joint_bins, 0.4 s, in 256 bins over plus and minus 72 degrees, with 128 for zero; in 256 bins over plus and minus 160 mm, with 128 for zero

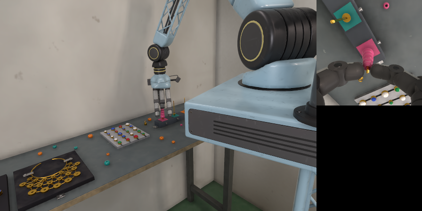R joints 40 43 22 114 -33 29 -127, 610 -228 104, 0 0 -100, -67 74 0, 8, tips 0 -20 158, 30 102 174, 0 12 160, -30 95 176. Torso joints 609. Base. Camera -55 582 457, 62 -72 -31, -77 -63 -7

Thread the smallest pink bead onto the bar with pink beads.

131 121 124 136 135 125 141 44 128 122 128 128 141 117 128 137 128 128 142 120 128 128 128 128
